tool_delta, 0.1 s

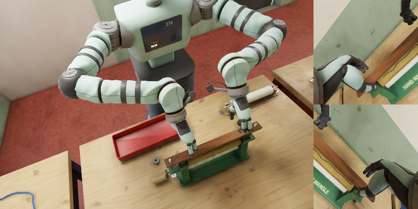R 23 574 248, 0 100 1, 34 1 -94, 42, tips 12 12 104, 18 67 105, 3 67 105. L 201 573 313, 0 100 0, -35 0 94, 42, tips 13 -13 104, 18 -67 106, 3 -67 105. Base. Camera 796, -12 80 59, 99 15 0

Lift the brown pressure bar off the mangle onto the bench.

R499510507499500500502t500499500i500501500m500501500 L500489507500500500502t500501500i500499500m500499500 B500500500
